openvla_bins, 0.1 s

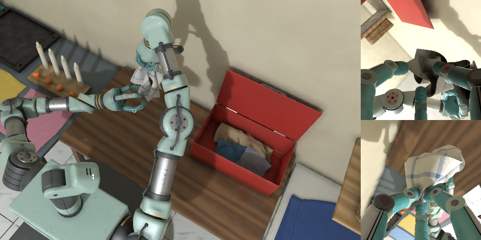R -113 -196 1112, -20 30 93, -47 81 -36, 3, tips 0 -9 148, 6 6 148, -9 7 149. L -152 -92 1224, 97 -11 -23, 2 -86 51, 39, tips 0 28 146, 24 -14 147, -24 -14 147. Base. Camera 1232, 10 -51 -85

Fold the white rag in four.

128 128 128 128 128 128 30 128 128 128 128 128 128 128 128 128 129 128 128 128 128 128 71 128 128 128 128 128 128 128 128 128 128 128 128
